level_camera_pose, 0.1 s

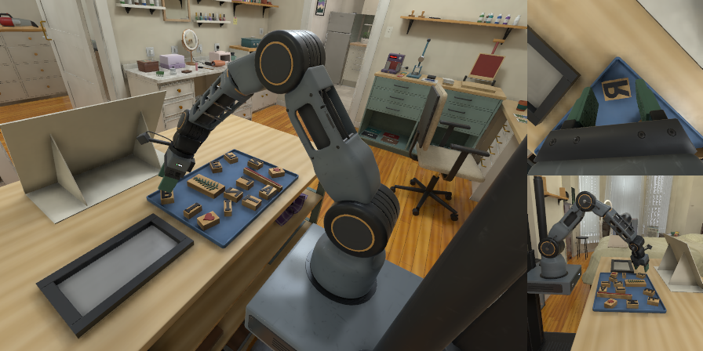R -252 439 605, -46 87 -16, -32 1 95, 58. Base. Camera 1351, 4 55 83, 100 -8 0
R437610401454587484468501595058 B500500500

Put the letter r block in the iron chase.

R436611401453587483467501595058
